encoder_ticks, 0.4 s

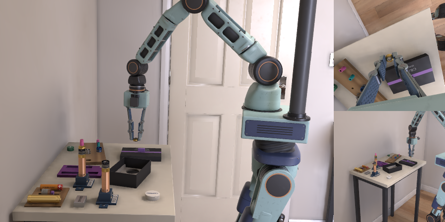R joints -11 42 -17 104 19 36 69, 524 -16 60, 1 0 -100, -100 -6 -1, 20. Torso joints 441. Base. Camera 104 1507 498, 18 -96 -21, -98 -20 3
1920,2527,1855,3229,2266,2462,2836,20,441,0,0,2048

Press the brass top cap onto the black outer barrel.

1835,2458,1861,3231,2212,2524,2838,0,441,0,0,2048
